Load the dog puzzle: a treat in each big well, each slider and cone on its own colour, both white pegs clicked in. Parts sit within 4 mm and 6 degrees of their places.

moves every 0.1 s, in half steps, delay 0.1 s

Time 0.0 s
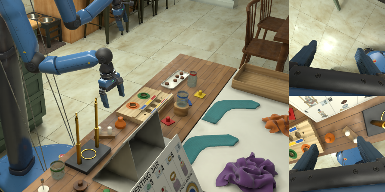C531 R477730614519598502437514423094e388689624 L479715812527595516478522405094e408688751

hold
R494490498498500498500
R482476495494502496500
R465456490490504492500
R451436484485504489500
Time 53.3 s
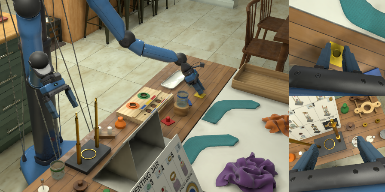C531 R432713564548580464440500420094e382720640 L597773713560577480469500405030e486704733

hold
hold
hold
L500482500500500500494
L497462499500502500500
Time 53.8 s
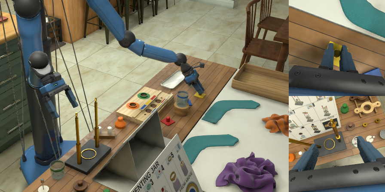C531 R432713564548580464440500420094e382720640 L597773713560577481469501405019e486703732

L485444495498512501500
L471438489498524501500
L461444484500532500500
L457456481500536500500
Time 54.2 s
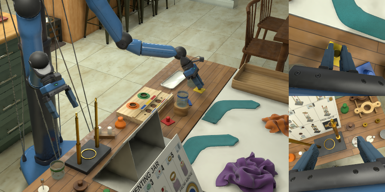C531 R432713564548580464440500420094e382720640 L593761712557577473457500410019e479708734

L455468480500536500500
L453478481498536501500
L453484481498536501500
L451486481500538500500
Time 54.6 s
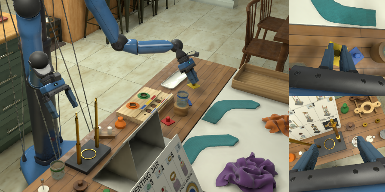C531 R432713564548580464440500420094e382720640 L582754708548577459435500424019e474711736

L452490483500538500500
L450494484500536500500
L449498482500536500500
L452500483498536501500
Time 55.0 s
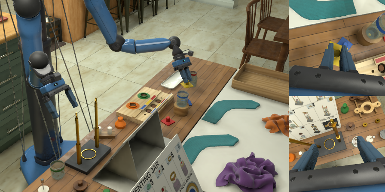C531 R432713564548580464440500420094e382720640 L573752704537577449418501443019e471712737

L452504485499536503500
L452506485501536502500
L452508485500536500500
L452510485500536500500
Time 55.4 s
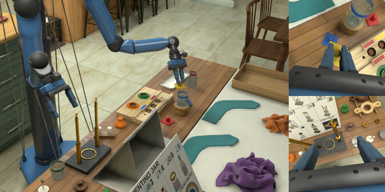C531 R432713564548580464440500420094e382720640 L561753700519578440404500471019e469713737

L453514487500536500500
L453514487500536500500
L454516489500536500500
L456516490500536500500
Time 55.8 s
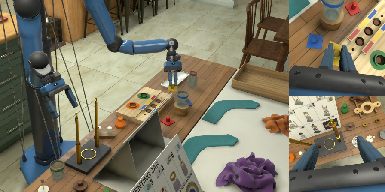C531 R432713564548580464440500420094e382720640 L550756697502578437400501498019e469713737

L461516491500534500500
L465516491500530500500
L472514493500524500500
L482508496500516500500
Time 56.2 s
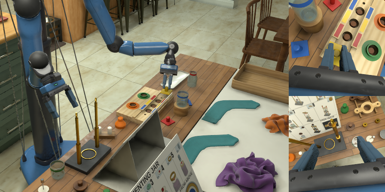C531 R432713564548580464440500420094e382720640 L541760695487577438403501523019e470713736

L491502499
hold
L498500501
hold
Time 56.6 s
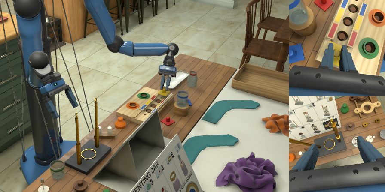C531 R432713564548580464440500420094e382720640 L540761695483577439404501528019e470713736

hold
hold
L500508500
L500516500
